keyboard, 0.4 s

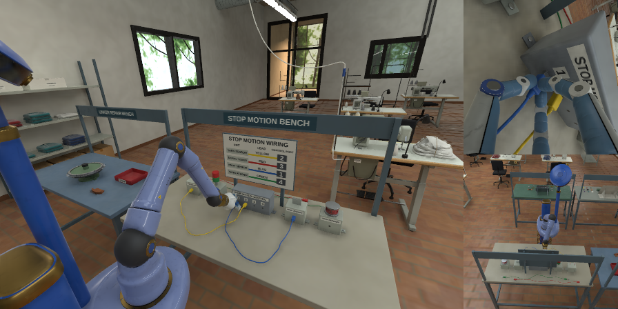R -12 693 988, 38 60 70, 90 -41 -13, 8, tips 0 -15 145, 5 1 142, -14 8 145. Base. Camera 1604, -2 37 93, 100 5 0

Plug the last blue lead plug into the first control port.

> d2 w4 thumb 0 5 -4 index -10 -6 -8 middle 6 -2 -6
